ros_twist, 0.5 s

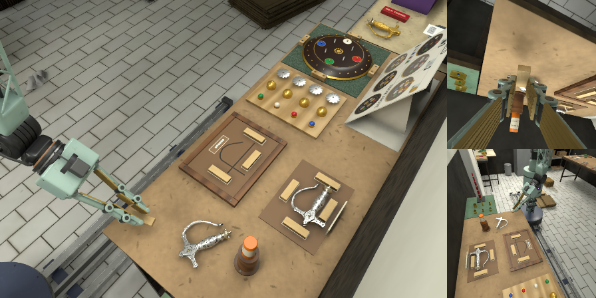R 567 -417 867, 23 -73 -65, 95 30 -1, 21. Base. Camera 424 -815 1666, 45 35 -82, 62 -79 0

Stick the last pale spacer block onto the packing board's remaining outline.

twist: {linear: {x: 0.194, y: 0.002, z: 0.001}, angular: {x: 0.01, y: 0.01, z: 0.71}}
gripper: {position: 0.011}
cmd_vel: {linear: {x: 0.000, y: 0.000}, angular: {z: 0.000}}
